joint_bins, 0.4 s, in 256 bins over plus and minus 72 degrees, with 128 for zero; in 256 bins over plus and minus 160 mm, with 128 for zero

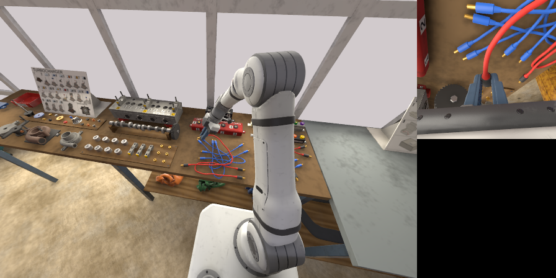R joints -21 33 105 38 52 57, 499 283 87, -23 44 -87, -89 -45 0, 15. Torso joints 495. Base. Head 10 50. Camera 0 163 672, 63 11 -77, 17 -98 0

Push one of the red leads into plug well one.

115 126 116 85 131 133 1 128 128 128 128 128 128
